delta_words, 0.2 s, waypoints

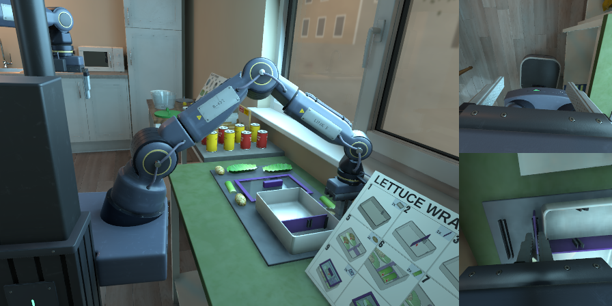R 347 464 740, -1 100 0, -95 -1 -30, 9. L -518 187 967, 0 100 0, 98 0 18, 110. Base. Camera 530, 2 35 94, 100 -5 0

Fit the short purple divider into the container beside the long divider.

R left 1 down 9 open 1 L right 0 tipaway 0
